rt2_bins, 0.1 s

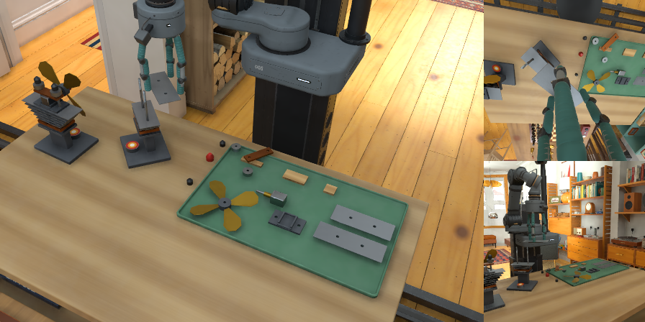R 419 -147 246, 1 -1 -100, -77 64 -1, 73. Base. Camera 1233 449 899, -67 -32 -67, -45 89 3

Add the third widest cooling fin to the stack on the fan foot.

0 125 114 128 129 128 125 117 128 128 128
